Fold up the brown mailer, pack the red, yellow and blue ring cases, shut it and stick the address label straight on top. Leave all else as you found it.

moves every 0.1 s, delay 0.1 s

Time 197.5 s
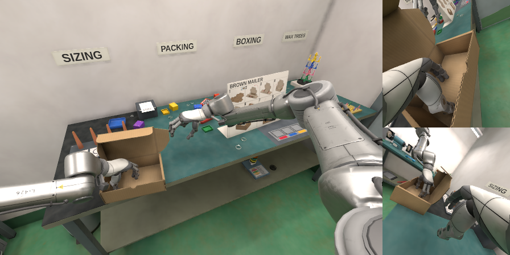C537 R484626402458591493410458489063t512511634i526590636m507590635r489543571e580558352 L434653360500600502445501416065t512492633i526411635m507410635r489457569e369568275 E477537

R497500465503503504500
R509503460504503506500
R505504459505501508500
R492504462506500508500i501501500
R479503468507500508500
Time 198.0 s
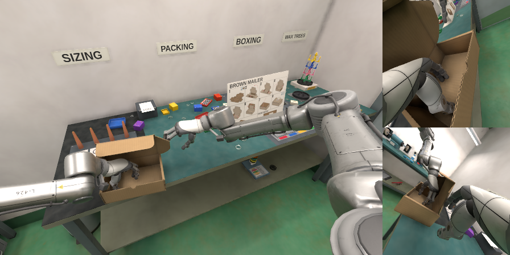C537 R483627385450587501414451489062t512511634i524589636m507590635r489543571e593561346 L434653360499600502445501416065t512492633i526410635m507410635r489457569e368568275 E477537

R468503481507501506500
R462502496505503504500i502504500
R460501511502504502500
R461501520499504499500m501506501
R470501524496502497500i499500500m501506501
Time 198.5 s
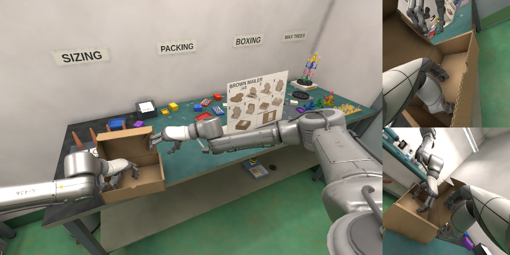C537 R467627383444582511417445489062t512511634i526591635m507587635r489543571e591574345 L434653360499600502445501416066t512492633i525410635m507410635r489457569e368568276 E477537

R480501523495501497500i499499500m500506501
R490500516497501498500m500505501
Rm499506501
hold
hold
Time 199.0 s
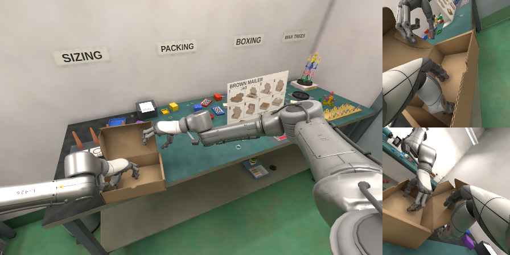C537 R461628390447584507415447493063t512511634i525591635m508591635r489543571e579570351 L434653360499600502445501416066t512491633i525410635m507409635r489457569e369568276 E477537

R498500501m498504500
hold
hold
Rm498504501
R501500498
R513500484504500502500m498504501
